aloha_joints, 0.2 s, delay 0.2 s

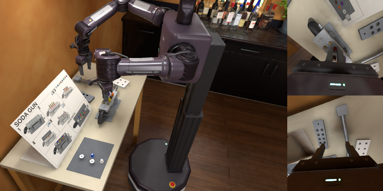R joints 102 29 -123 78 -65 16 -13, 565 -202 1016, 0 0 -100, -45 -89 0, 68. L joints 91 10 -112 93 -68 0 22, 426 -3 968, 0 0 -100, 49 -87 0, 12. Torso joints 862. Base. Camera 314 929 1812, -9 -75 -66, -100 5 9
[1.592, 0.168, -1.958, 1.624, -1.189, -0.003, 0.390, 0.11, 1.785, 0.500, -2.149, 1.368, -1.134, 0.273, -0.233, 0.62, 0.862, 0.000, 0.000, 0.000]

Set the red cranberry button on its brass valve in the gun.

[1.591, 0.168, -1.959, 1.620, -1.189, -0.002, 0.387, 0.25, 1.784, 0.500, -2.149, 1.368, -1.134, 0.273, -0.233, 0.62, 0.862, 0.000, 0.000, 0.000]
